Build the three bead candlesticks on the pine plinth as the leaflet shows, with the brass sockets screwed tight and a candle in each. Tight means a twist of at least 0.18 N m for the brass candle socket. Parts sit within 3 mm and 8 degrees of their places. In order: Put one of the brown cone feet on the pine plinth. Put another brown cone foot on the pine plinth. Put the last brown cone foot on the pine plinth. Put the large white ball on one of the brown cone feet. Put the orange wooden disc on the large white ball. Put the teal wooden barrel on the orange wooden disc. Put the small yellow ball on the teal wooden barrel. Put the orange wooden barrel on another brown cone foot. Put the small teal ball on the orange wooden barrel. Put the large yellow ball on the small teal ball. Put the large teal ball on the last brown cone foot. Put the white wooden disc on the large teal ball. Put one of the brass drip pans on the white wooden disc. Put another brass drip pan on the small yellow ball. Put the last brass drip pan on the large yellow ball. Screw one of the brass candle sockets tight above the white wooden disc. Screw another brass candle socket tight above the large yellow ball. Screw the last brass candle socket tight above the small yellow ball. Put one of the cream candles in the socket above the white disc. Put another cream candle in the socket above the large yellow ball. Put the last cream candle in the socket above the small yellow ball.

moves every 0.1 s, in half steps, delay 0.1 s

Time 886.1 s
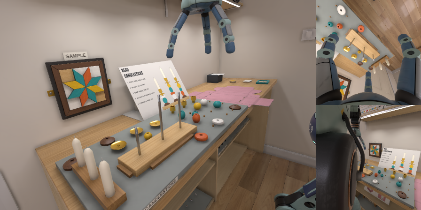C518 R528498356499600500452500412142t500418647i571541647m429541647e610404356

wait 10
B500501499
B501505497
B502510494
B504515491
B505519489
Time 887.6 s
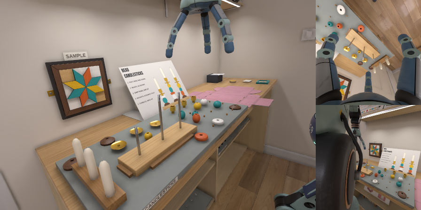C518 R527498356499600500451500413142t500418647i571541647m429541647e608404354

B506523486
B506526484
B507530482
B508533480
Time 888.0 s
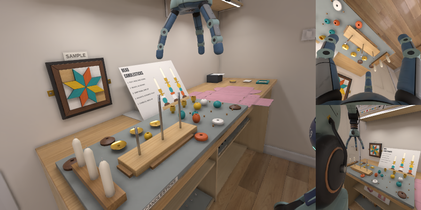C518 R520498353499600500448500415142t500418647i571541647m429541647e602404348

B509534479
B509535478
B510537478
B510537478
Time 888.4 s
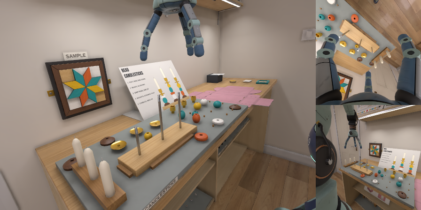C518 R510498349499600500443500418142t500418647i571541647m429541647e591404339

B509537478
B509536478
B509534479
B508531481
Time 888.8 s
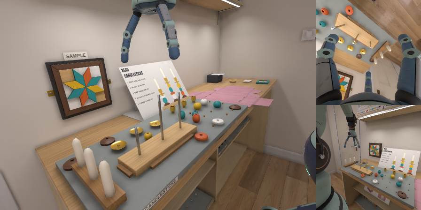C518 R498498345499600500437500422142t500418647i571541647m429541647e578404330

B507528483
B506525484
B505522486
B504517490
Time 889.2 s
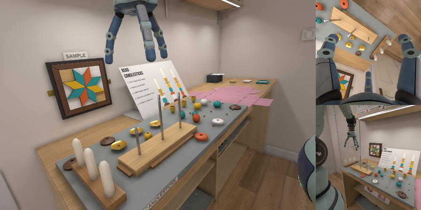C518 R489498343499600500433500426142t500418647i571541647m429541647e568404324

B503513492
B502508495
hold
hold
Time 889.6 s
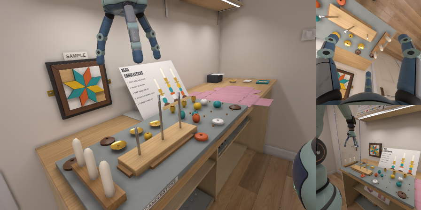C518 R485498343500600501431500427142t500418647i571541647m429541647e564404321

hold
R505480505t500511500i491495500m509495500
R513466512t500512500i490494500m510494500
R537480531498502500500t500511500i490495500m509495500
